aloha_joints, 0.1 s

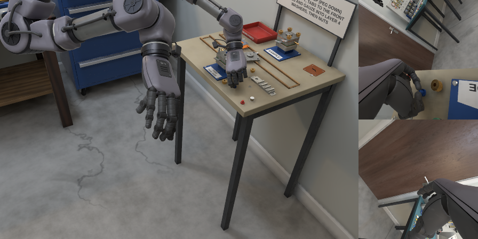R joints -17 26 135 159 94 -157, 339 -368 291, -13 -48 -87, 90 -42 10, 96, tips 15 -12 123, 26 105 124, 5 106 125, -16 106 122, -40 102 103. L joints -17 11 86 61 -48 -106, 311 237 11, 34 1 -94, -31 95 -10, 0, tips 15 -36 109, 21 -53 110, 5 -44 70, -11 -40 63, -27 -38 56. Torso joints 734. Base. Camera 670 -828 797, -37 65 -66, 85 52 3
[-0.304, 0.190, 1.496, 1.064, -0.834, -1.857, 0.00, 0.015, -0.036, 0.109, 0.021, -0.053, 0.110, 0.005, -0.044, 0.070, -0.011, -0.040, 0.063, -0.027, -0.038, 0.056, -0.297, 0.456, 2.354, 2.774, 1.640, -2.733, 1.00, 0.015, -0.012, 0.123, 0.026, 0.105, 0.124, 0.005, 0.106, 0.125, -0.016, 0.106, 0.122, -0.040, 0.102, 0.103, 0.734, 0.000, 0.000, 0.000]

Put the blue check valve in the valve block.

[-0.303, 0.190, 1.495, 1.065, -0.834, -1.858, 0.00, 0.018, -0.051, 0.101, 0.020, -0.039, 0.101, 0.005, -0.044, 0.067, -0.011, -0.040, 0.059, -0.027, -0.038, 0.055, -0.297, 0.457, 2.354, 2.775, 1.640, -2.733, 1.00, 0.015, -0.012, 0.123, 0.026, 0.105, 0.124, 0.005, 0.106, 0.125, -0.016, 0.106, 0.122, -0.040, 0.102, 0.103, 0.734, 0.000, 0.000, 0.000]
